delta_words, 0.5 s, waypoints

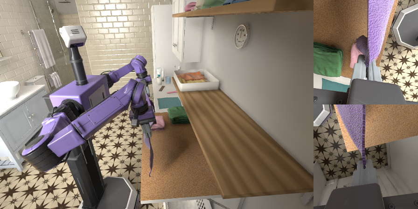R -52 435 551, 17 98 6, 98 -18 6, 3. L -75 435 947, 18 98 -4, -98 18 -6, 7. Base. Camera 1647, -2 47 88, 100 3 0

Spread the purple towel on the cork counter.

R down 2 near 4 tipnear 1 close 2 L down 2 away 3 tipaway 6 ccw 5 close 2 B500500500
